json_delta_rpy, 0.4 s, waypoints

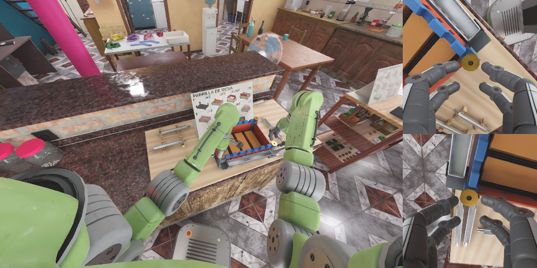R 589 -314 1088, 1 -1 -100, 77 64 0, 32, tips 18 -24 147, 18 24 147, -18 23 147, -18 -23 147. L 462 -15 1088, 1 1 -100, -94 35 0, 31, tips 18 24 146, 18 -24 146, -18 -23 146, -18 23 147. Base. Camera 109 12 1662, 62 11 -78, 17 -99 0

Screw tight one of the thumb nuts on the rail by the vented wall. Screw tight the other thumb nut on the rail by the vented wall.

{"right": {"position": {"x": 4.5, "y": 5.5, "z": 0.0}, "rotation": {"roll": 0.0, "pitch": 0.1, "yaw": 21.7}, "thumb": {"thumb_x": 0.5, "thumb_y": -0.5, "thumb_z": -0.4}, "index": {"index_x": 0.0, "index_y": -0.3, "index_z": -0.1}, "middle": {"middle_x": 0.0, "middle_y": 0.7, "middle_z": 0.0}, "ring": {"ring_x": 0.0, "ring_y": -0.7, "ring_z": 0.0}}, "left": {"position": {"x": -17.0, "y": -2.5, "z": -1.0}, "rotation": {"roll": -0.5, "pitch": 0.3, "yaw": 55.3}, "thumb": {"thumb_x": 0.0, "thumb_y": -0.2, "thumb_z": -0.1}, "index": {"index_x": 0.0, "index_y": 0.2, "index_z": -0.2}, "middle": {"middle_x": 0.0, "middle_y": 0.3, "middle_z": 0.0}, "ring": {"ring_x": 0.0, "ring_y": -0.1, "ring_z": -0.1}}}
